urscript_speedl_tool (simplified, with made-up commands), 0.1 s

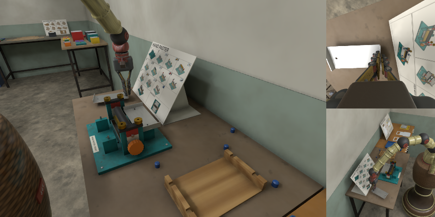R -201 388 894, 1 100 0, 97 -1 23, 2. Base. Camera 433, -2 49 87, 100 3 0

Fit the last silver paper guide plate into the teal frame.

speedl(in_tool([-0.100, -0.064, -0.239, -0.01, 0.00, -1.26]), a=5)
rq_move(255)
set_base([0.000, 0.000, 0.00])
